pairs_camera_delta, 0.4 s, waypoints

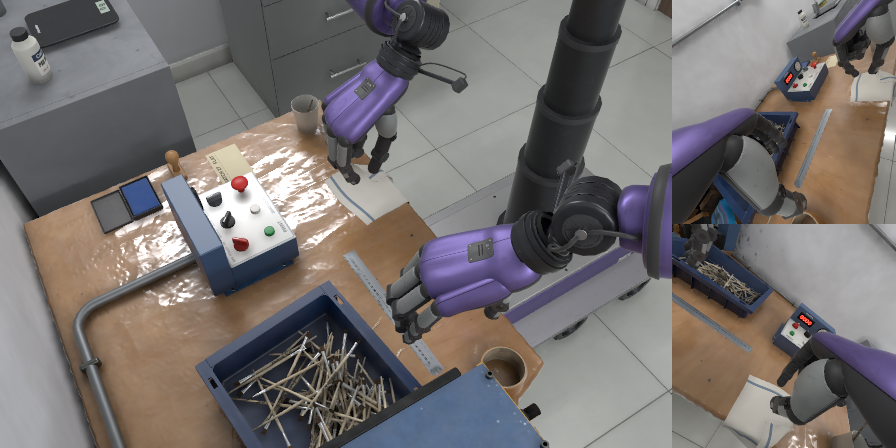R 60 -119 1401, 5 61 79, -87 42 -26, 10, tips 26 56 217, 31 107 219, 8 77 130, -17 70 116, -37 68 104. L 202 143 1107, 5 61 79, 99 4 -9, 112, tips 26 -13 218, 37 -151 219, 7 -151 219, -22 -152 213, -48 -156 191. Camera 1129, -5 -61 -79

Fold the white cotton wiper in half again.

R: position x=-2 y=+20 z=+14 rotation rx=-0.1 ry=-0.3 rz=+0.0 grip=+1 thumb thumb_x=+0 thumb_y=+0 thumb_z=+0 index index_x=+0 index_y=+2 index_z=+0 middle middle_x=+0 middle_y=+0 middle_z=-1 ring ring_x=+0 ring_y=+0 ring_z=+0 little little_x=+1 little_y=+0 little_z=-1 | L: position x=+0 y=+0 z=+0 grip=-1 thumb thumb_x=+0 thumb_y=+1 thumb_z=+0 index index_x=+0 index_y=+0 index_z=+0 middle middle_x=+0 middle_y=+0 middle_z=+0 ring ring_x=+0 ring_y=+0 ring_z=+0 little little_x=+0 little_y=+0 little_z=+0
